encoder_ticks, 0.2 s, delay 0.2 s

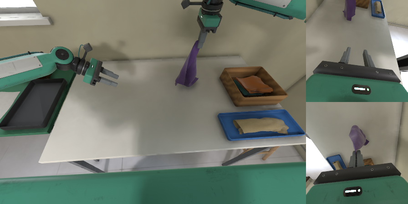R joints 112 39 -102 86 -74 93 -41, 650 -233 280, 0 0 -100, 100 -6 0, 2. L joints 88 57 -98 104 135 -46 -66, 572 150 162, 1 -82 -58, -100 -1 -1, 40. Torso joints 571. Head -3 53. Camera 130 -3 573, 60 -3 -80, -5 -100 0
3318,2487,887,3023,1209,3104,1586,2,3055,2699,934,3236,3588,1523,1299,40,571,2016,2650

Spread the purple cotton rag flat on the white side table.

3367,2457,906,3067,1262,3129,1641,0,3057,2699,934,3237,3588,1521,1301,40,569,2016,2650
